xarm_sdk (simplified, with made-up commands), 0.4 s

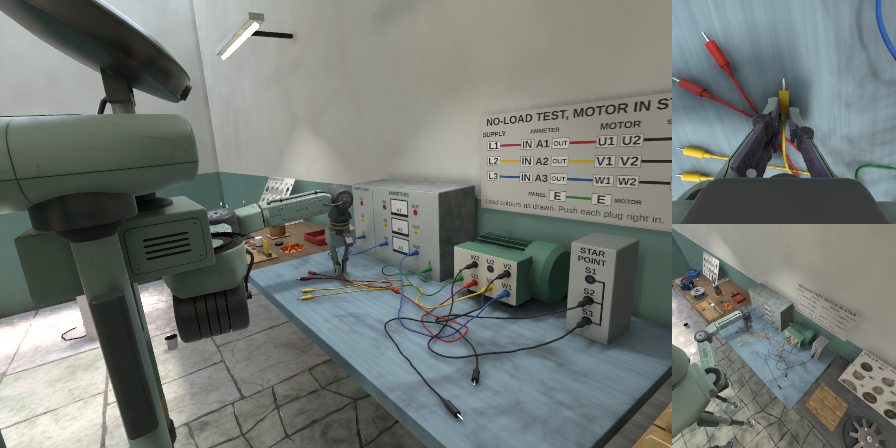R 692 367 30, 3 16 -99, 98 -18 0, 11. Base. Camera 142 -587 437, 49 84 -23, 85 -51 -8
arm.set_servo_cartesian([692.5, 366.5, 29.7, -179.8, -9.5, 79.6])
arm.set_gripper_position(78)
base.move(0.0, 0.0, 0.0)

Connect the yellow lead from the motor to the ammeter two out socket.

arm.set_servo_cartesian([701.0, 354.8, 68.5, -179.8, -9.5, 73.7])
arm.set_gripper_position(0)
